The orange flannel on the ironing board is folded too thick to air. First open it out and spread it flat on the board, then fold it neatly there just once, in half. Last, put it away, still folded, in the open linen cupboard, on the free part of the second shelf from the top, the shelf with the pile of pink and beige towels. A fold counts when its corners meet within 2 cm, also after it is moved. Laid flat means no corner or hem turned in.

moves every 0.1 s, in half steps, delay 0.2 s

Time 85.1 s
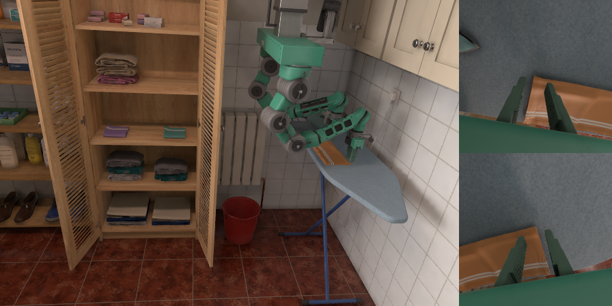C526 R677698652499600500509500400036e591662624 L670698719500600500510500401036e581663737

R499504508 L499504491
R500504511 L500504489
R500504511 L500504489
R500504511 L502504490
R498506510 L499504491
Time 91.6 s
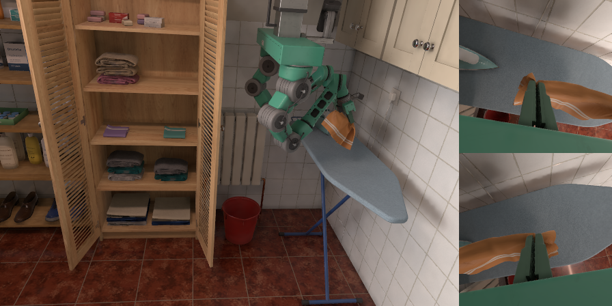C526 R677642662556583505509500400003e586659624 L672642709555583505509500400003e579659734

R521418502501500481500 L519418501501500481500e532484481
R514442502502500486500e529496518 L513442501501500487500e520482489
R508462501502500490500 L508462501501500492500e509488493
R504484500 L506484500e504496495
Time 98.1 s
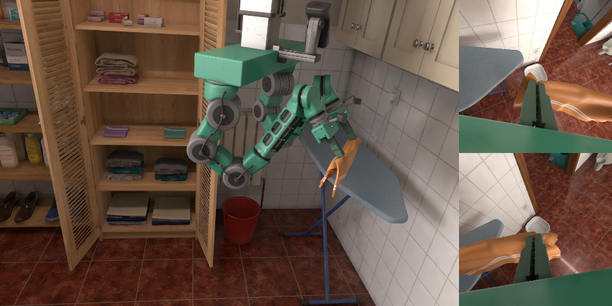C526 R611625508557575467450500414003e521656531 L635625548557575467450501414003e574655617

B498495479
B497493473
R500500500 B497492467
B496491462
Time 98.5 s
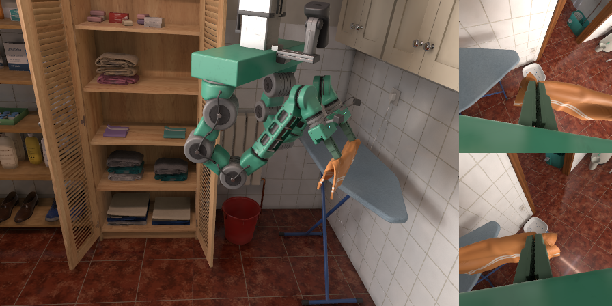C526 R605625502555575464445500417003e517656531 L631625542555575464445501417003e574655614

B496490457
B495489451
B495487446
B494486441
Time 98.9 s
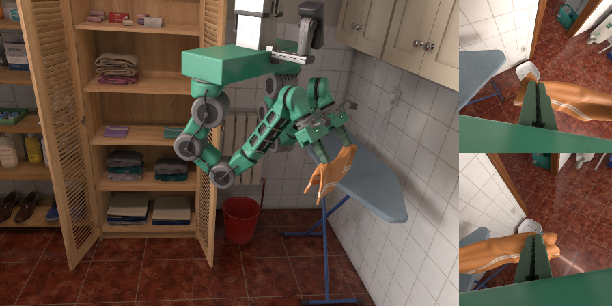C526 R587625490549575456433500426003e506656531 L619625525549575456433501426003e574655606

B494486437
B493485432
B493484429
B492483426
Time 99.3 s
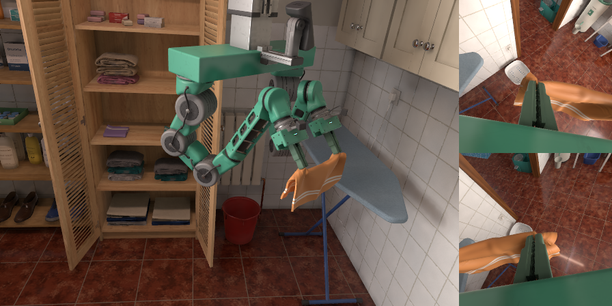C526 R566625479541575448421500438003e491656534 L603625508541575449422501438003e572655594

B492483423
B492482421
B492482419
R498500499499502502500 B492482418
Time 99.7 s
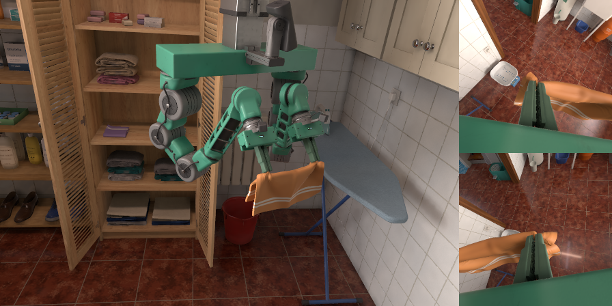C526 R530625470526575439408500461003e474656541 L573625488526575440408501461003e567655581

B491481416
B491481415
B491481415
B491481416
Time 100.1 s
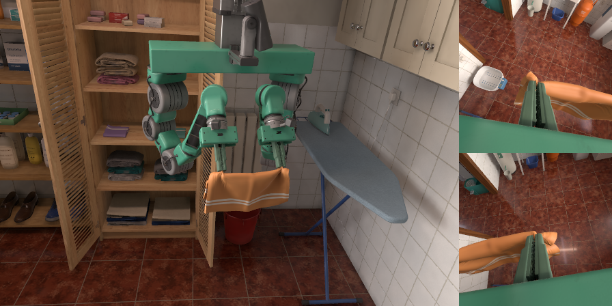C526 R498625470511575435401500483003e458656553 L544625478512575435402501482003e558655568

B491481416
B492481416
B492482419
B492482421
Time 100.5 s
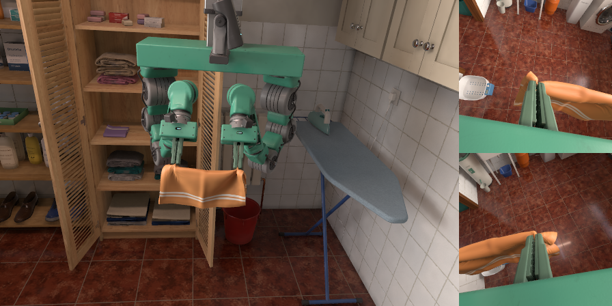C526 R462625478494575434400500509003e445656569 L510625474495575434400501508003e545655558

B492483423
B492483426
B493484428
B493485432
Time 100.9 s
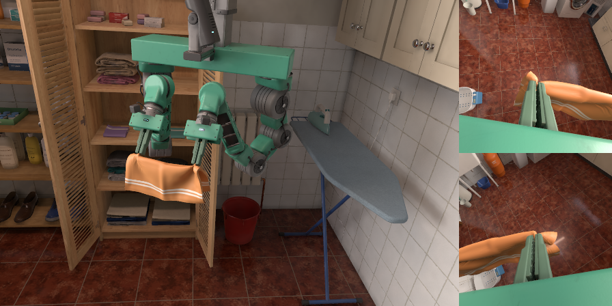C526 R430625496477575438406500534003e438656586 L475625480479575438406501533003e533655553

B494486437
B494487442
B495487446
B495489452
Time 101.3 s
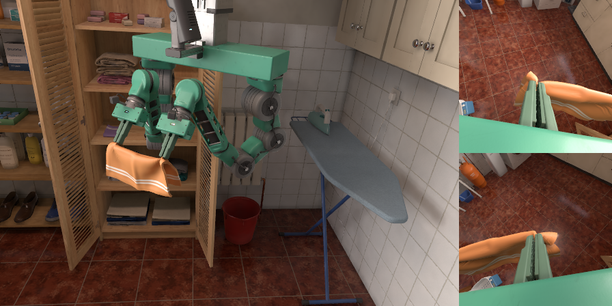C526 R412625512467575442413500549003e435656601 L453625488468575442413501549003e521655550

B496490457
B497491461
B497492467
B497494474
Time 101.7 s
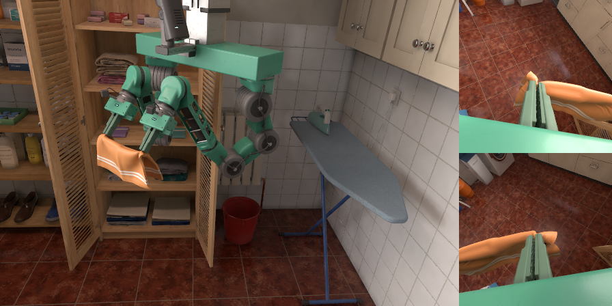C526 R400625526460575447421500561003e434656612 L437625498461575447420501560003e513655549

B498496480
B499497486
B500498492
B500499496
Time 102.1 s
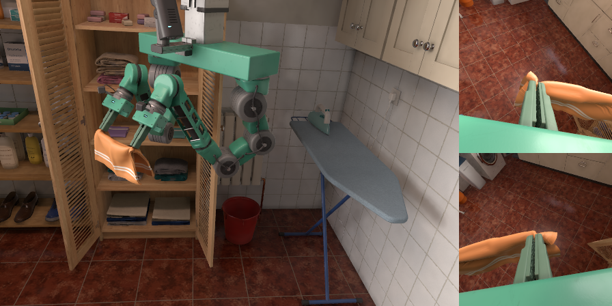C526 R394625534456575450425500566003e434656617 L430625503457575450424501565003e509655550

B501500496
B502500493
B504500487
B506500482
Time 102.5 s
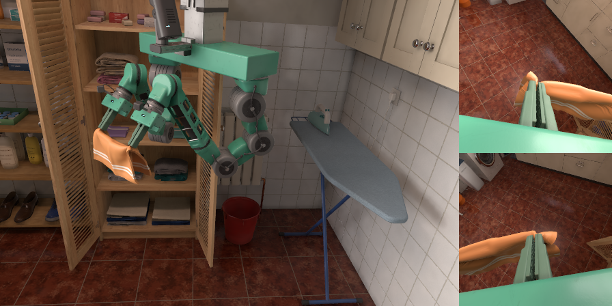C526 R393625535455575451426500567003e434656618 L428625503457575450425501566003e508655549

B507500477
B508500473
R500500500 B510500468
B512499463
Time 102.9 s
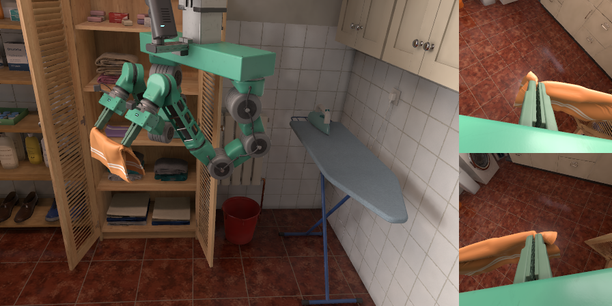C526 R386625540452575455431500573003e434656619 L419625505453575454431501572003e503655545

B513499459
B514499455
B515499451
B516499447
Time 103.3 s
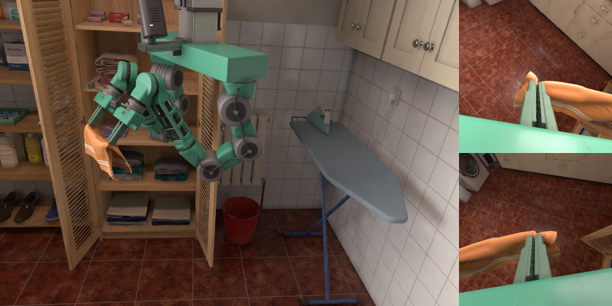C526 R378625547447575460440500580003e433656621 L406625509448575459439501579003e492655539

B518499443
B519499440
B520499436
B521499432
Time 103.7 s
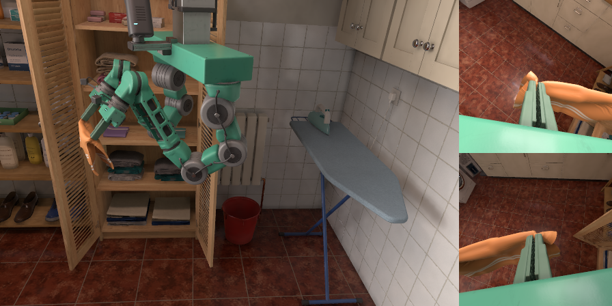C526 R366625560441575470454500589003e433656623 L387625518442575469453501588003e478655533

B521499430
B522498426
B523498424
B524498422
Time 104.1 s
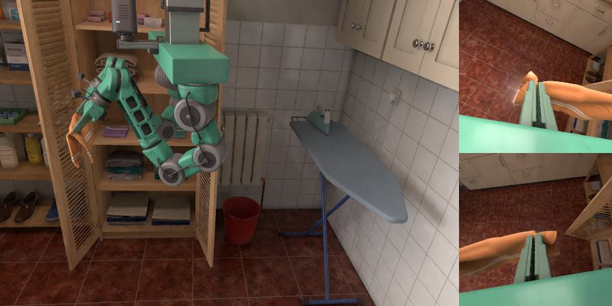C526 R353625582436575485477500597002e434656627 L364625536436575484476501597003e458655529

B525499421
B526498419
B526498417
L499500502502502501500 B526498415
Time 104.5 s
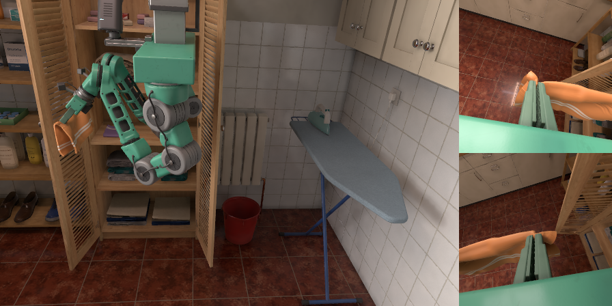C526 R347625603434575498497500600002e435656630 L348625555434575497497501600003e435655529

B526498414
B527498413
B527498414
B527498413
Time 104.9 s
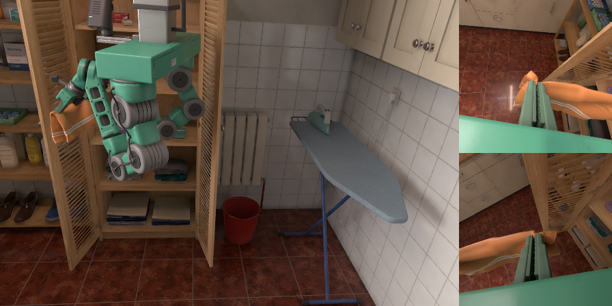C526 R345625630436575516523500597002e437656633 L334625584436575515523500597003e412655536

B527497413
B527497414
B526498415
B526498414
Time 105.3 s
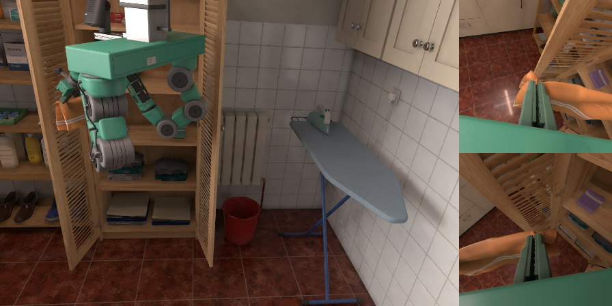C526 R350625657442575532548500588002e440656636 L327625616442575531548500588003e390655549

B526498416
B526498418
B525498420
L501500498 B524498421
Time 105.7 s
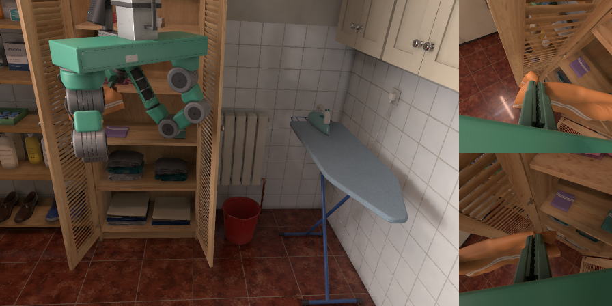C526 R364625683453575547571500571002e444656638 L330625650453575546570500571003e373655566

B523498423
B523499426
B522499428
B521499431
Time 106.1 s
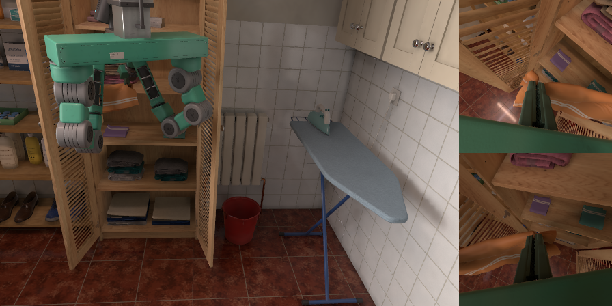C526 R380625701465575556585500553002e447656639 L340625676465575556585500553003e362655585

B520498435
B519499439
B518499442
B517499445
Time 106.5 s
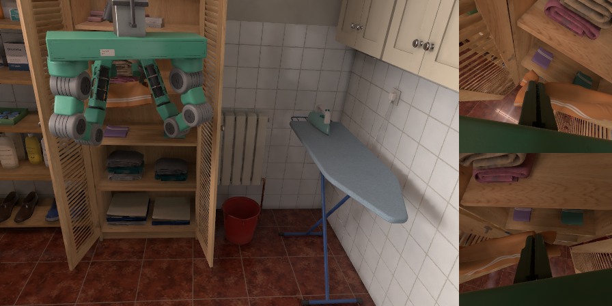C526 R395625712476575562593500537002e451656638 L351625695475575561593500537003e356655603

B516499448
B515500453
B514500458
B512499462
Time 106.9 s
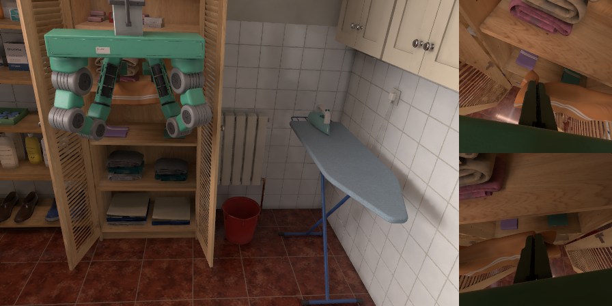C526 R411625720487575565598500520002e453656638 L364625710486575565598500521003e354655618

L502500501500500500500 B510499466
B509500470
B508500475
B506500480
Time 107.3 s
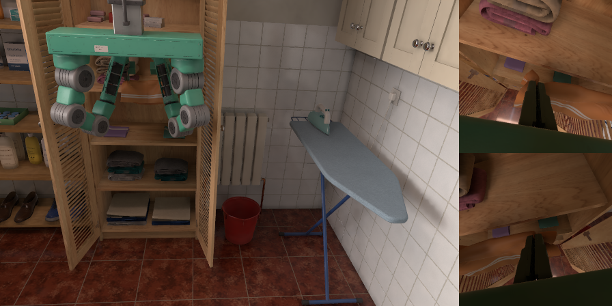C526 R420625723493575566599500511002e454656638 L373625718492575565599500512003e354655628

B505500485
B503500489
B502500494
hold
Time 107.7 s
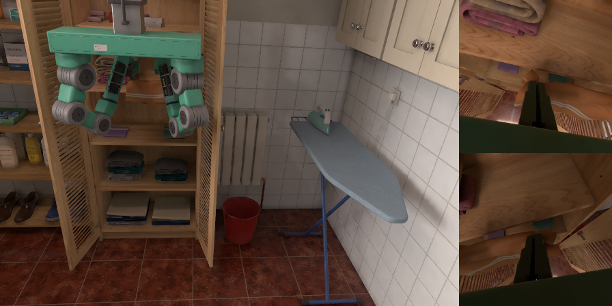C526 R425625725496575566600500506002e455656637 L378625722495575566600500507003e355655633

hold
hold
hold
hold
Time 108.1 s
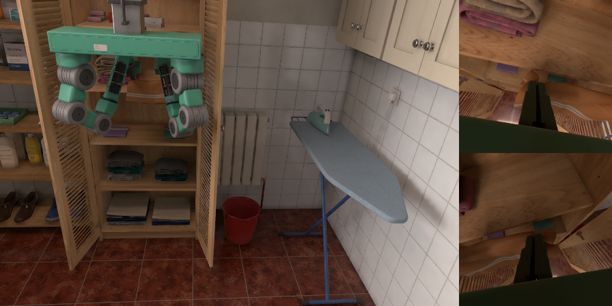C526 R425625725496575566600500506002e455656637 L378625722495575566600500507003e355655633

hold
R510500506 L511500505
R524500514500500500500 L525500512500500500500
R546500525500498500500 L547500523500498500500
R563502537500498500500 L563502530
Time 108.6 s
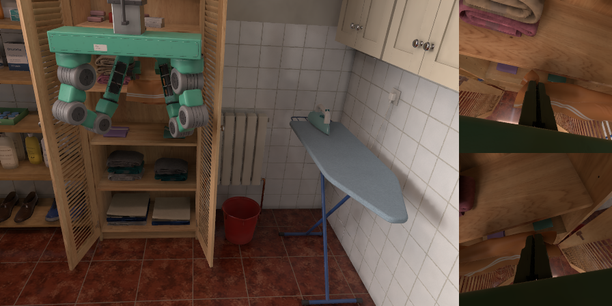C526 R426625725496575566600500506002e456656638 L379625722495575566600500507003e356655634

R571504548500498500500 L571504542500498500500
R569508559500496500500 L569508554
R550514572 L550514568
R529522583500500500500 L530520579501500498500
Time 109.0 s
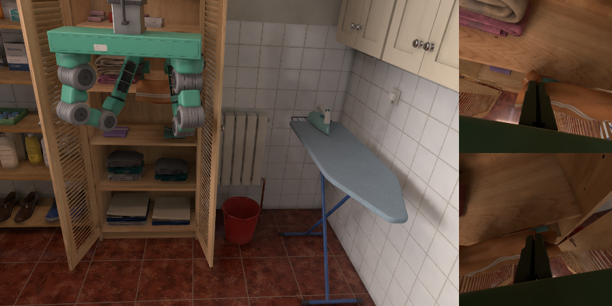C526 R439626734494575566600500508002e459656642 L392626730494576565600501509003e363652642

R508528592498500499500 L509526590
R496530595 L495530597498500499500
R490530599498502499500 L490532599
R489530601496502498500 L487530601496502498500
